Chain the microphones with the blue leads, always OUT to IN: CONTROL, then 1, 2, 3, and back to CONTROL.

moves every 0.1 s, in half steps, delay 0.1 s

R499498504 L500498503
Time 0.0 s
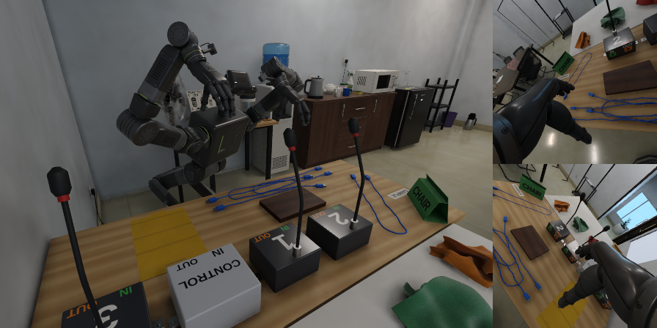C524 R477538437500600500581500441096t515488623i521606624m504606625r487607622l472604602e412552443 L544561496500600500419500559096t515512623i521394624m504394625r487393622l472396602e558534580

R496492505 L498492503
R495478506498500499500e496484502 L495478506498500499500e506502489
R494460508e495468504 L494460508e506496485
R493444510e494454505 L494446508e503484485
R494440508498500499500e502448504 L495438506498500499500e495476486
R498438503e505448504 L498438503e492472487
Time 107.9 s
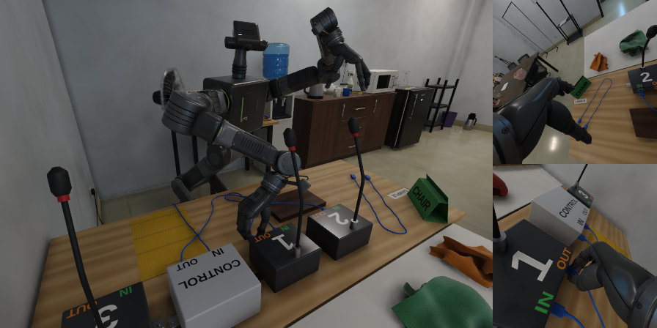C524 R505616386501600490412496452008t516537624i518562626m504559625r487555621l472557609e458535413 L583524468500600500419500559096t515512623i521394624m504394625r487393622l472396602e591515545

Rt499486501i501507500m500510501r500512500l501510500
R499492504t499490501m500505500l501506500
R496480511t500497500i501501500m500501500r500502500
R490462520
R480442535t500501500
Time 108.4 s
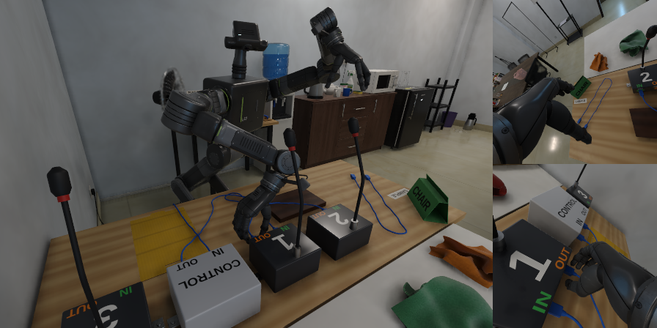C524 R504614388500600491412496452030t515524624i521569625m504569625r488570621l473571609e456534414 L583524467500600500419500559096t515512623i521394624m504394625r487393622l472396602e591515545

R471432553
R462436571e448482508 Le499502497
R456448580e451486511
R458464576
R463478569
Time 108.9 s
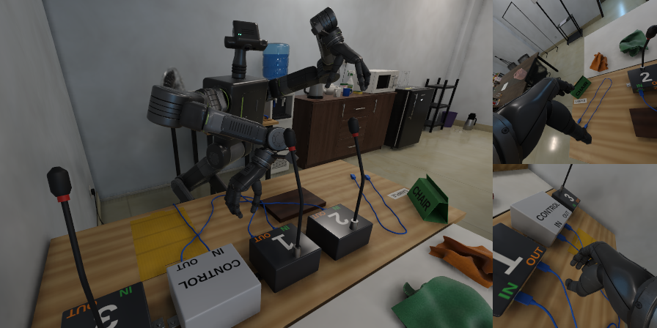C524 R497600402501600490412496452029t515525624i521569625m504569625r488569621l473571609e444531416 L583524468500600500419500559096t515512623i521394624m504394625r487393622l472396602e591516545

R474486552
R481492538
R490494522
hold
hold
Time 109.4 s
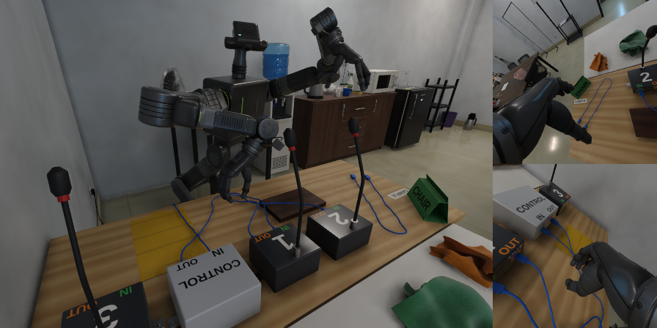C524 R491598411501600490412496452029t515525624i521569625m504569625r488569621l473571609e441531416 L583524468500600500419500559096t515512623i521394624m504394625r487393622l472396602e591516545

hold
R499498502
B494503500
B483508500
B469514500
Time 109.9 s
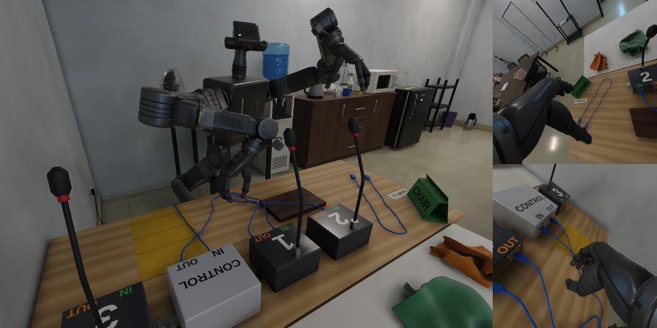C524 R491599411500600491412496452029t515525624i521569625m504569625r488569621l473571609e440532417 L583525468500600501419500559096t515512623i521394624m504394625r487393622l472396602e591516545

B457519500
B448524500
B442527500
B440528500
B441527500
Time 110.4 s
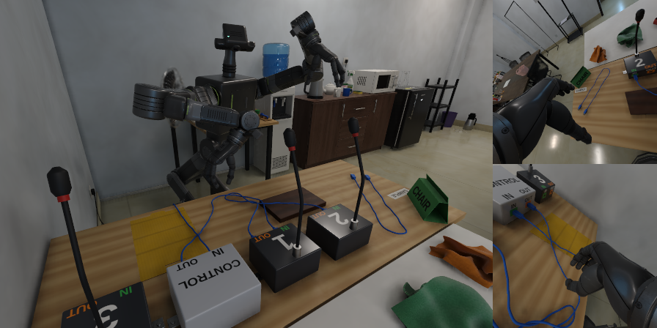C524 R476598439501600491412496452029t515525624i521569625m504569625r488569621l473571609e425532444 L567524496500600500419500559096t515512623i521394624m504394625r487393622l472396602e576516572

B445525500
B451522500
B459518500
B471513500
B484507500
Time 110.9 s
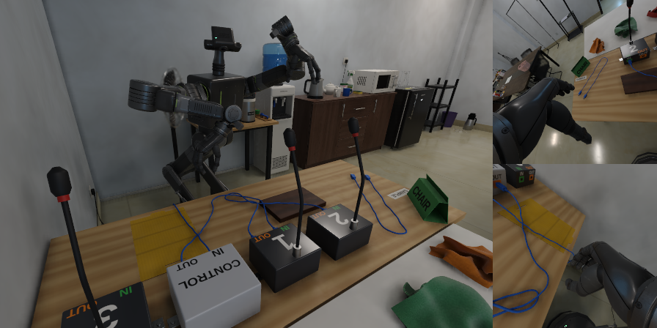C524 R463598460501600490412496452029t515525624i521569625m504569625r488569621l473571609e414532463 L554524517501600500419501559096t515512623i521394624m504394625r487393622l472396602e564516591

hold
hold
hold
hold
hold
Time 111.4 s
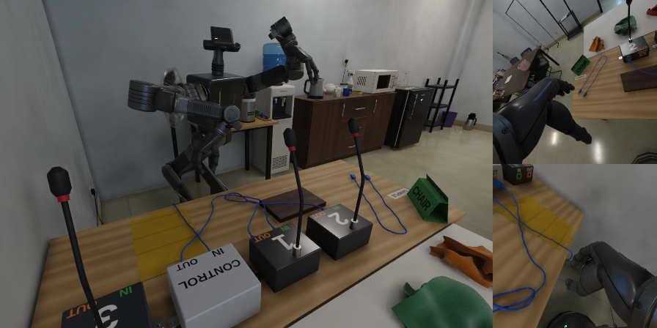C524 R463599461500600491412496452029t515525624i521569625m504569625r488569621l473571609e412532467 L554525517500600500419500559096t515512623i521394624m504394625r487393622l472396602e562516595

hold
hold
hold
hold
hold
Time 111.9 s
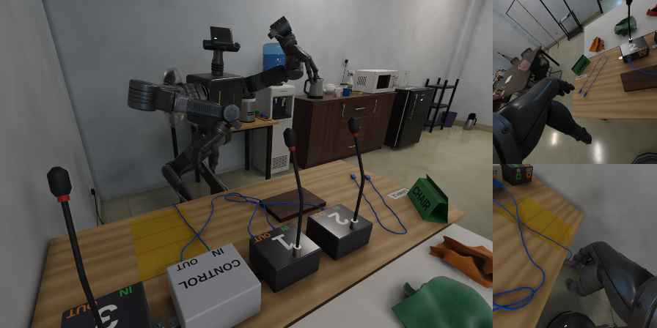C524 R462598462500600491412496452029t515525624i521569625m504569625r488569621l473571609e412532467 L554524518500600500419500559096t515512623i521394624m504394625r487393622l472396602e562516595

hold
hold
R500500504501502498500
R503504508503502497500
R503508514507506494500
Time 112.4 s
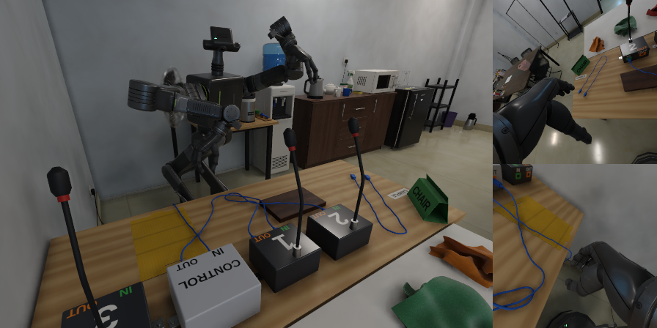C524 R463599462501600491412497453029t515525624i521569625m504569625r488569621l473571609e412532467 L554524518500600500419500559096t515512623i521394624m504394625r487393622l472396602e562516595

R505512519511508494500
R508516524514510491500
R512520530517512489500e495516496
R514522535518516486500e492520499
R515526540524520483500e491520501
